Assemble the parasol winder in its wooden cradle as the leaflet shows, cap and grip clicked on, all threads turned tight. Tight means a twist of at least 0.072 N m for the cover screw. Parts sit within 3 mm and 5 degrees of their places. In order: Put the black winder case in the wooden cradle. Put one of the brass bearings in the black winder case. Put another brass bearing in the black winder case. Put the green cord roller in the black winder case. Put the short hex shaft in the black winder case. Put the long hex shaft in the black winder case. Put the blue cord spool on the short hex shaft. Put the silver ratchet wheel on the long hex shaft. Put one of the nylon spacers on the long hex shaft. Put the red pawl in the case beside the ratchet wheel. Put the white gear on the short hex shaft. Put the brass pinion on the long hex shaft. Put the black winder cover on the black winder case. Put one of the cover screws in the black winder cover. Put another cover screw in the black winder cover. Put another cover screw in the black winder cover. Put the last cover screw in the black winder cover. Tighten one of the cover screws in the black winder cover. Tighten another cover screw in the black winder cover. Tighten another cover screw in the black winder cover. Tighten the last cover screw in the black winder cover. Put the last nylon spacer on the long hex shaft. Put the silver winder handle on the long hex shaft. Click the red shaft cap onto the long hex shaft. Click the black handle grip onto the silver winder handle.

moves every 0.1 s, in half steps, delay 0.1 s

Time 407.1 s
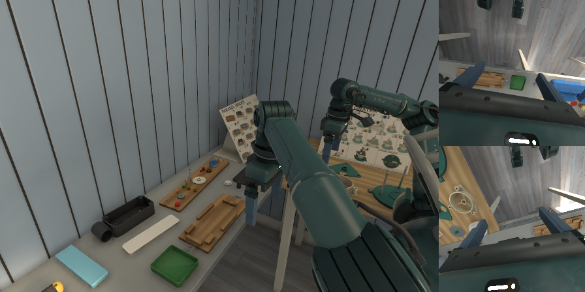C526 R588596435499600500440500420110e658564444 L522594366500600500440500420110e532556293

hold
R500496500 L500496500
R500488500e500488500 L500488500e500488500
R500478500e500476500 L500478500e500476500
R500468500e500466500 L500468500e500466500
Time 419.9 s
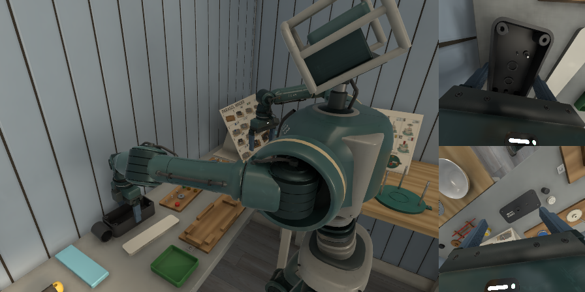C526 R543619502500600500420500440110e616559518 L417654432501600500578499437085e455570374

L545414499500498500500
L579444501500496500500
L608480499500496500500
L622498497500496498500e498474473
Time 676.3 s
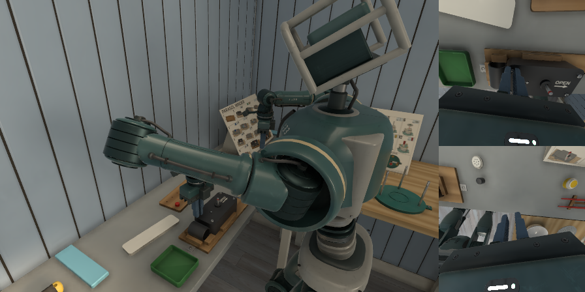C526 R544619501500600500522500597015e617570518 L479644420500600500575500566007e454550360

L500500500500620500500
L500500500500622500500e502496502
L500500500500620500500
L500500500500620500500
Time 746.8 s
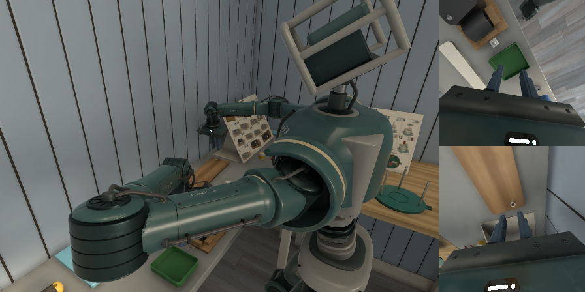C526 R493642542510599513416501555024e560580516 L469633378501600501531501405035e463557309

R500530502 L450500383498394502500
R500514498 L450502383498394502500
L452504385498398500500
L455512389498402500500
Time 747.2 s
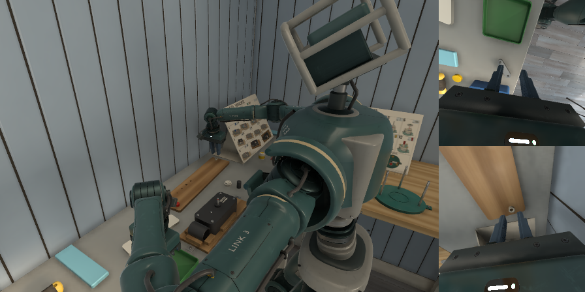C526 R493648543510599514416500554024e559583515 L459633354500600501589501455035e484570285

L462530409496420499500
L474556437496446499500
L485566467498472500500
L492556487500488502500
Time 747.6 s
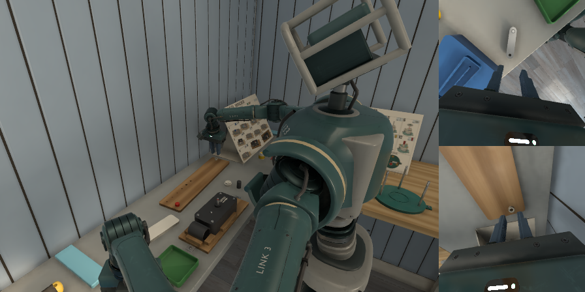C526 R493648543509599514416500554024e559583515 L452642337501600500600499505035e497575278

L497534495
L500514500
L500504500
hold
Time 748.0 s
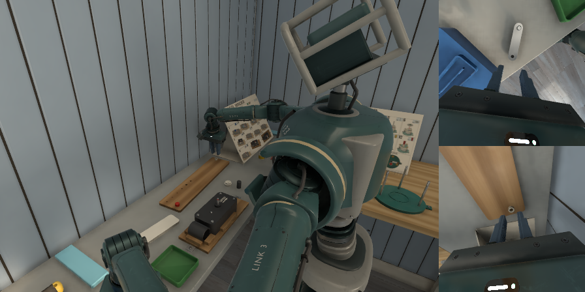C526 R493648543509599514416500554024e559583515 L452648336500600500600500507035e497574278

hold
R500514500
R502528500
R502534500
R500530500
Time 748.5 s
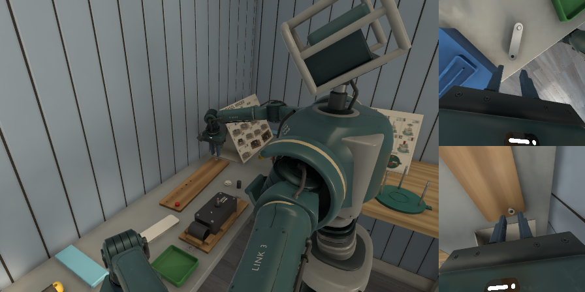C526 R493651543509599514416500554024e559584514 L452648336500600500600500507035e497574278

R500524500
R500518500
hold
hold
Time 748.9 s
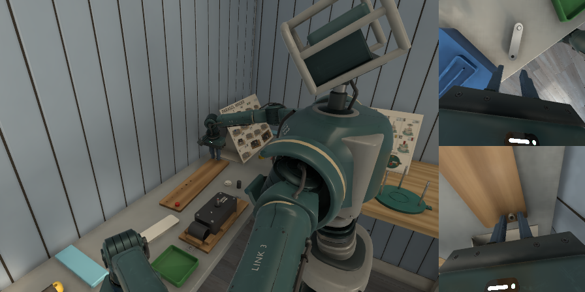C526 R493656543509599514416500554024e558586513 L452648336500600500600500507035e497574278

R500500500500500500476
hold
hold
hold
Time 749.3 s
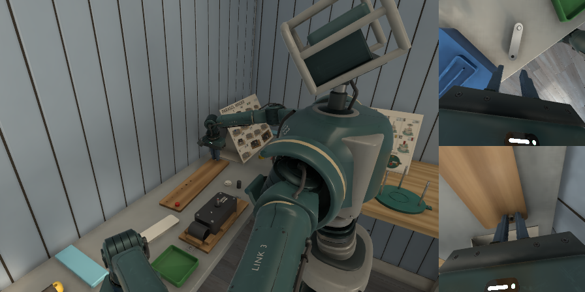C526 R493656543509599514416500554014e558587513 L452648336500600500600500507035e497574278

hold
hold
R500470498
R501438496
R501406482
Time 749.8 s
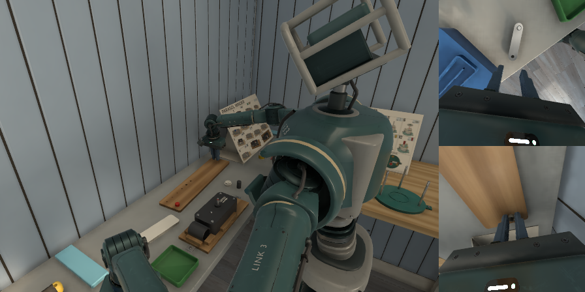C526 R493654543509599514416500554014e558586514 L452648336500600500600500507035e497574278

R500394464
R500400435
R502420409
R503448391
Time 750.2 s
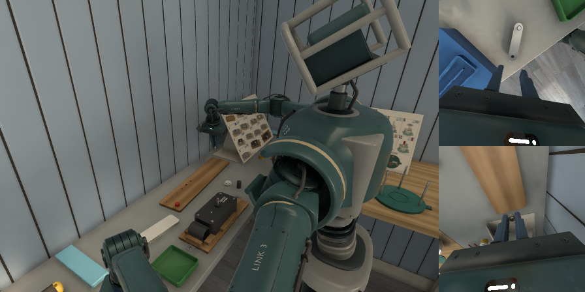C526 R493634534509599514416500554014e562577517 L452648336500600500600500507035e497574278

R503472379
R504490373
R503498371
R503502371
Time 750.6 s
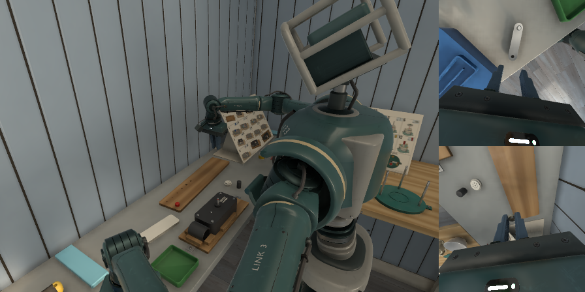C526 R494626510509598515416500554014e562575517 L452648336500600500600500507035e497574278

R503502371e457504479
R502500373e451486476
R504500373e442482468
R505500371e437482462
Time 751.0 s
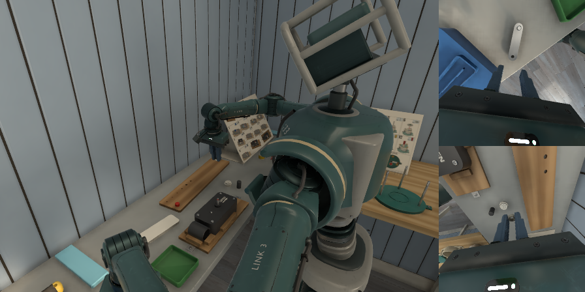C526 R494626482509598515416500554014e553575513 L452648336500600500600500507035e497574278

R502500373e433482453
R502500373
R504500375
R504506385
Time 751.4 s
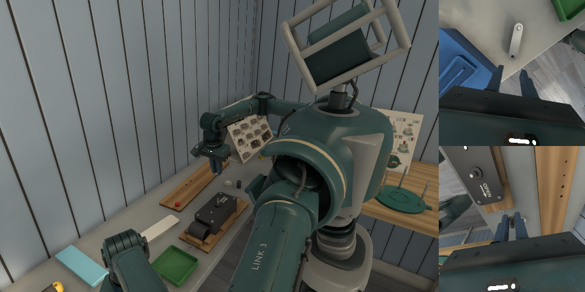C526 R495626455510598515416500554014e539572503 L452648336500600500600500507035e497574278

R502512401
R502524436
R501530472
R499522492
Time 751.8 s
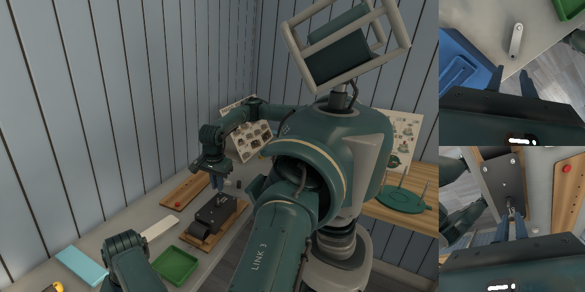C526 R495629434510598515416500554014e528575491 L452648336500600500600500507035e497574278

hold
hold
hold
R500506502
